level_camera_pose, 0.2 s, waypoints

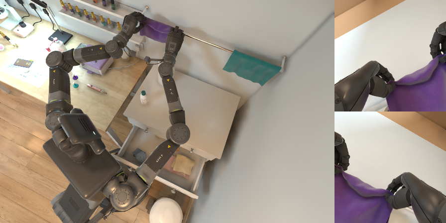R 66 658 736, 19 33 92, 16 -94 31, 2, tips 17 41 123, 22 58 125, 4 57 125, -12 51 120, -27 55 109. L -89 656 808, 59 33 73, -15 94 -31, 1, tips 16 -39 124, 20 -56 125, 4 -55 126, -13 -55 121, -28 -52 109. Base. Camera 1397, 4 91 41, 100 -5 0
R516664434519533592516406531002t500500500i500500500m500500500r500500500l500500500 L478664452559533573485594469001t500500500i500500500m500500500r500500500l500500500 B500500500

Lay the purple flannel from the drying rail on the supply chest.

R515662430519533593515406531000t502524489i499484494m500493497r500499500 L476662449559534573486594469000t503473487i500517493m500508496r501502500l500501500
